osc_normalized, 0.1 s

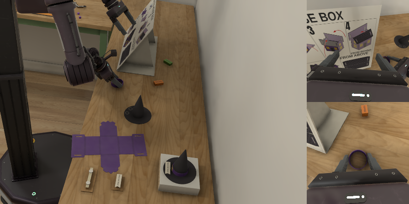R 354 -33 19, 65 4 -75, 7 -100 0, 55. L 440 144 205, 56 -43 -71, -60 -80 0, 110. Base. Camera 2 -1275 965, 32 71 -63, 94 -30 13

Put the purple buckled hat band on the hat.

[0.002, -0.002, 0.017, 0.000, 0.000, 0.000, 0.05, 0.000, 0.000, 0.000, 0.000, 0.000, 0.000, -1.00, 0.000, 0.000, 0.000]
